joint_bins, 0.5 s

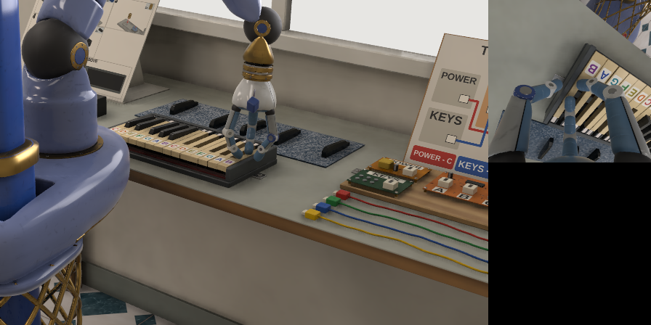R joints 8 37 -45 118 33 44 -150, 320 -275 54, -9 2 -100, 25 97 0, 25, tips 0 -22 147, 19 10 146, -15 10 144. Torso joints 516. Base. Camera -1140 -750 611, 89 29 -35, 33 -94 5

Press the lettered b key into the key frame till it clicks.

108 115 114 125 115 144 146 57 128 128 128 128 128 128 130 127 127 127 128 128 128
